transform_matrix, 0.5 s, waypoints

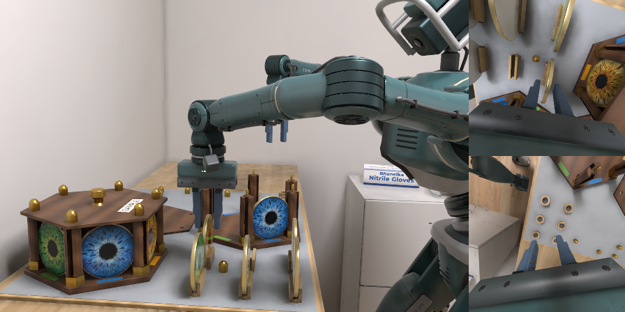R 389 -292 205, -1 0 -100, 90 44 0, 36. L 546 180 96, 0 0 -100, 100 -7 0, 26. Base. Camera 467 1045 373, 3 -99 -17, -100 -4 1
right matrix: -0.443 0.896 -0.006 0.389 0.896 0.443 0.004 -0.292 0.006 -0.003 -1.000 0.205; gripper: 0.036
left matrix: 0.067 0.998 -0.002 0.546 0.998 -0.067 0.000 0.180 -0.001 -0.002 -1.000 0.096; gripper: 0.026
base: 0.000 0.000 0.000

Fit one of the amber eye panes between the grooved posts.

right matrix: -0.443 0.896 -0.005 0.388 0.896 0.443 0.005 -0.292 0.007 -0.003 -1.000 0.205
left matrix: 0.067 0.998 -0.001 0.547 0.998 -0.067 0.000 0.180 0.000 -0.001 -1.000 0.089; gripper: 0.000
